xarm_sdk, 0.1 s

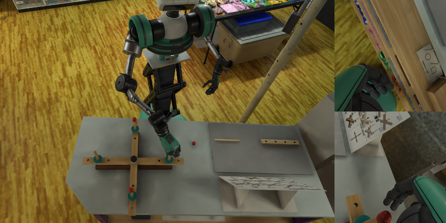R 620 -269 1060, -1 0 -100, 93 36 -1, 31, tips 15 24 125, 24 70 126, 6 70 125, -10 41 61, -22 40 55. L 224 218 915, 7 -91 -42, -50 -40 77, 52, tips 15 -13 124, 21 -80 125, 4 -81 125, -12 -80 121, -27 -83 110. Base. Camera 1031 -571 2077, -51 31 -80, 42 90 8
right.set_servo_cartesian([620.3, -269.4, 1060.2, -179.6, 0.0, 110.8])
right.set_gripper_position(271)
right.move_thumb(15.1, 24.1, 124.6)
right.move_index(24.1, 69.7, 125.5)
right.move_middle(6.5, 69.6, 125.4)
right.move_ring(-10.2, 40.9, 60.7)
right.move_little(-21.5, 39.8, 55.0)
left.set_servo_cartesian([224.1, 218.3, 914.7, 118.5, -28.8, -10.2])
left.set_gripper_position(464)
left.move_thumb(15.3, -13.3, 124.1)
left.move_index(20.7, -80.4, 125.0)
left.move_middle(3.7, -80.9, 125.0)
left.move_ring(-12.3, -80.4, 121.3)
left.move_little(-27.2, -83.1, 109.7)
base.move(0.0, 0.0, 0.0)

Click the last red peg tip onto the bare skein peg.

right.set_servo_cartesian([620.4, -269.4, 1062.8, -179.5, 0.0, 110.8])
right.set_gripper_position(277)
right.move_thumb(15.3, 23.9, 124.6)
right.move_index(24.1, 69.5, 125.5)
right.move_ring(-10.2, 38.8, 63.2)
right.move_little(-21.0, 39.5, 58.3)
left.set_servo_cartesian([224.2, 218.3, 914.7, 118.5, -28.7, -10.2])
left.move_thumb(15.0, -12.7, 124.1)
left.move_index(20.7, -80.3, 125.0)
left.move_middle(3.7, -81.5, 125.0)
left.move_ring(-12.2, -80.3, 121.5)
left.move_little(-27.5, -82.5, 109.5)
base.move(0.0, 0.1, 0.0)
